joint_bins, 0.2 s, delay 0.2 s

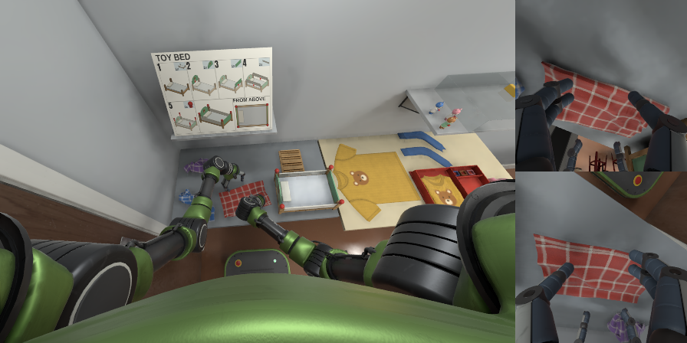R joints -46 -3 81 -41 -78 -66, 394 4 51, 15 14 -98, -58 81 3, 79, tips 0 -49 146, 12 47 147, -12 47 147. L joints -7 14 61 39 -60 116, 533 99 54, -14 -5 -99, 53 -85 -3, 79, tips 0 48 145, 12 -48 147, -12 -47 147. Torso joints 777. Base. Camera 98 -3 1004, 47 -3 -88, -6 -100 0

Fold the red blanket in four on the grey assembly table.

124 136 117 134 114 155 161 128 128 128 128 128 128 128 128 128 124 131 123 130 123 114 161 128 128 128 128 128 128 128 128 128 128 128 128 128
